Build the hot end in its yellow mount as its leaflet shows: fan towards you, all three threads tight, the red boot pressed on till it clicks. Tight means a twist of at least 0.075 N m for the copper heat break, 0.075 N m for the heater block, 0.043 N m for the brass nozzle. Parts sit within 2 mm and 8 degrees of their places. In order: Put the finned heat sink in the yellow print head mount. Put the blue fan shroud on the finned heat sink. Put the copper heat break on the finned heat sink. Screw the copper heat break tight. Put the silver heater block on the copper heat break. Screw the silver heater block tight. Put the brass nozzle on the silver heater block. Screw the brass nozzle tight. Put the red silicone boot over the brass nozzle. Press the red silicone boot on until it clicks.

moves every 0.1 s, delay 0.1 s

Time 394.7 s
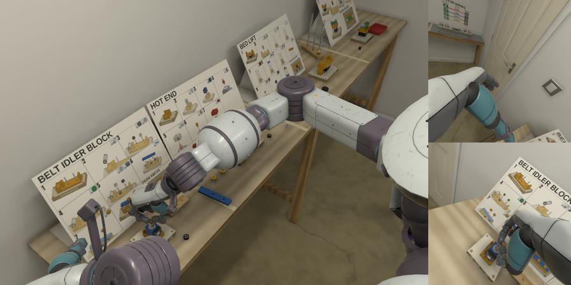C541 R451733431500600498410500543000t519545632i529569635m508554580e558671500 L427649338458562566574481564119t521514652i530370654m506370654e487698248

R501504500502522499500e482506486
R501504501501510499500t509515493e491502493
Rt507514493
hold
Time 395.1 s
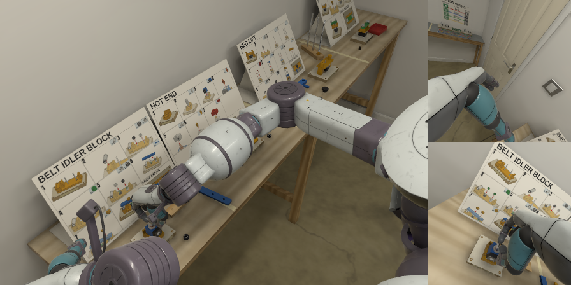C541 R451733431500600499424500565000t519546632i529569635m508555579e553672497 L427649338458562566574481564119t521514652i530370654m506370654e487698248

hold
hold
hold
Rt507509495i500491494m500500503
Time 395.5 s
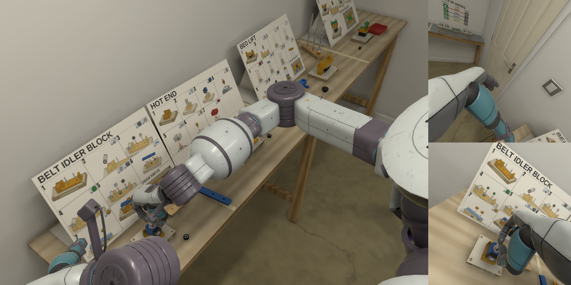C541 R451733431500600500424500565000t519546632i529568635m508555579e553672497 L427649338458562566574481564119t521514652i530370654m506370654e487698248

Rt505501499i498500498m500499508
Rt504495501i498508501m500498510
Rt504494502i498509502m500500508
Rt503493502i498510503m500500503
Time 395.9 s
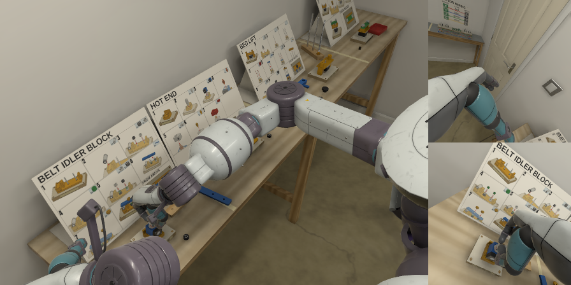C541 R451733431500600500424500565000t523543632i527572634m508554589e553672497 L427649338458562566574481564119t521514652i530370654m506370654e487698248

Rt502493502i498508502m500500503
Rt501497501i499507502m500500503
Rt499501500
R500500501i498506503
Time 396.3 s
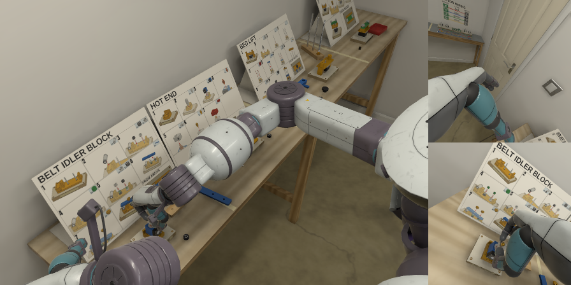C541 R452733431500600500424500565008t525538634i527577634m508554592e553672497 L427649338458562566574481564119t521514652i530370654m506370654e487698248

R499498501500497500500t499503500i499503503
R498498501500478500500i500502501
R498497501500457500500t501503499i501496498m500500499e530490522
R500497502499449500500t501506497i501493497m500500496
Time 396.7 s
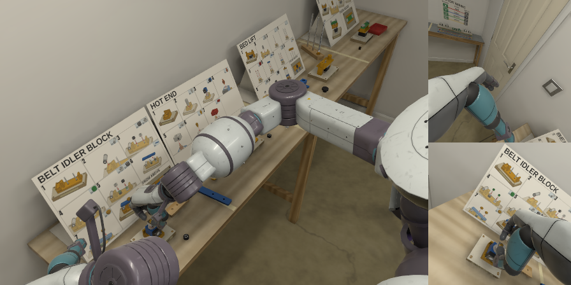C541 R451733431501600501409501541006t524541633i526579635m508554592e558671501 L427650338459562567574481564119t521514652i530370654m506370654e487698248

R500497501498452500500t501509496i501490496e528481520
R499500500498456500500i501493497m500500496
R497499500498460501500t499495502i499502502m500500504e511487508
R498500499498464500500t499493503i499503503m500500503
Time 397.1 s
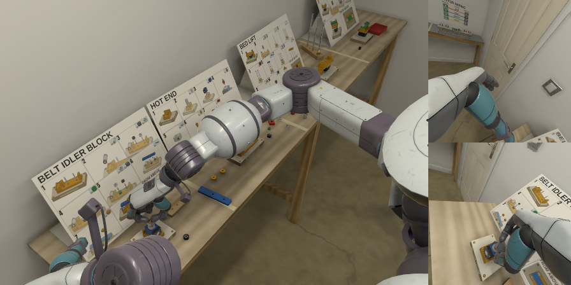C541 R451732431501600501402501479000t525546631i527573633m509554589e566665506 L427649339458562566574481564119t521514652i530370654m506370654e487698248

R499500500498468500500m500500503
R499502500498479501500t500498501m500500502
R499505500t500503500i500498500
R500505500499498500500t500507500i501495500
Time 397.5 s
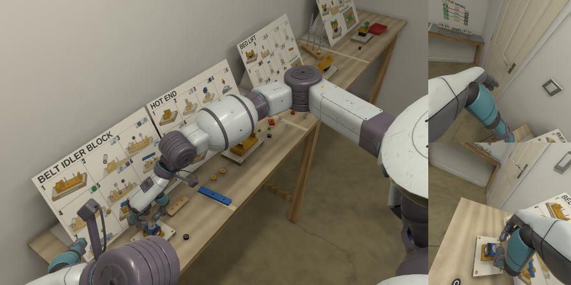C541 R450733431500600500413500451003t524541633i526575636m509554593e567665507 L427649339458562566574481564119t521514652i530370654m506370654e487698248

Rt500505500i500499499
Ri500500499
Rt501503498i501493497m500500498
Rt502508496i503486494m500499496
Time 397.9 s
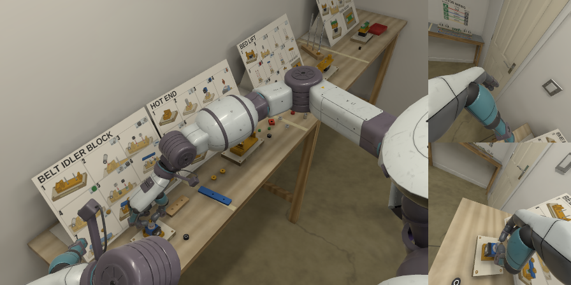C541 R450733431500600500413500450000t524545633i527575636m509554593e567665507 L427649338458562566574481564119t521514652i530370654m506370654e487698248

R500503500500503500500t503514493i504482491
R500503500500513500500i503484491m500500496e501496501
R501504501500525500500t502515493i501484491m500500496
R501503500500533500500m500500496
